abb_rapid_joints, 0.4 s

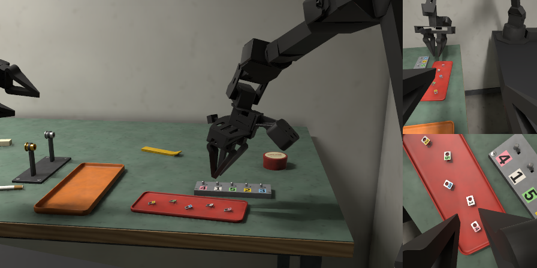R joints 35 25 87 16 58 128, 437 -145 79, 1 30 -95, 98 -17 -4, 19. L joints 30 -16 137 91 51 49, 278 160 225, 8 -94 -32, -96 1 -26, 66. Camera -342 -360 384, 92 29 -27, 31 -95 0
T_ROB_R: MoveAbsJ [35.2,25.0,87.1,16.1,58.1,128.1], vmax, fine, tool0;
T_ROB_R: g_MoveTo 19.5;
T_ROB_L: MoveAbsJ [30.4,-15.7,136.7,90.6,50.6,48.6], vmax, fine, tool0;
T_ROB_L: g_MoveTo 66.0;

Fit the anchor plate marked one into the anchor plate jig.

T_ROB_R: MoveAbsJ [35.4,25.7,86.6,15.6,58.3,127.5], vmax, fine, tool0;
